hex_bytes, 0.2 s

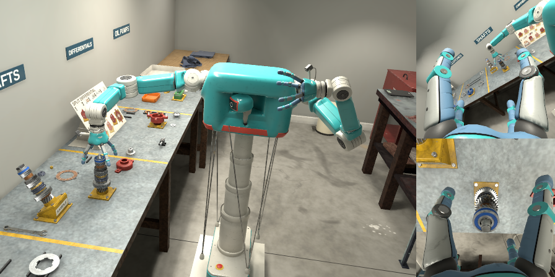R -421 767 1353, 0 100 -1, 79 0 62, 126, tips 0 -72 123, 94 0 110, 0 72 123, -93 0 111. L 291 391 1256, -98 14 12, 11 -12 99, 126, tips 0 73 123, 73 0 123, 0 -73 123, -73 0 123. Base. Camera 957, 3 43 90, 100 -6 0

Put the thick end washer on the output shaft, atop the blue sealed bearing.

8067FA79A80080080008C8008638028008008008007988067F38007F7800800800800800800000800800800800800800800800800800800800800800800
